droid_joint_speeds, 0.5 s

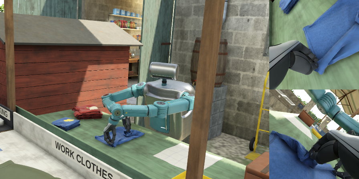R joints 74 46 -70 114 102 -35 -37, 469 -13 50, 6 49 -87, 9 86 49, 0, tips 16 47 121, 19 55 125, 4 53 124. L joints 102 1 -84 35 94 -78 -41, 658 53 28, -9 33 -94, -26 90 35, 0, tips 15 -48 120, 21 -57 125, 4 -54 124. Torso joints 167. Base. Camera 1714 1291 718, -69 -70 -20, -72 69 6

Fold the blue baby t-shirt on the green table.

[-0.19, 0.01, 0.08, -0.09, 0.18, 0.02, -0.33, 1.00, 0.000, 0.000, 0.000, 0.000, 0.000, 0.000, 0.000, 0.000, 0.000, -0.01, -0.02, 0.00, -0.03, 0.00, 0.01, -0.01, 1.00, 0.000, 0.000, 0.000, 0.000, 0.000, 0.000, 0.000, 0.000, 0.000, 0.000, 0.000, 0.000, 0.000]
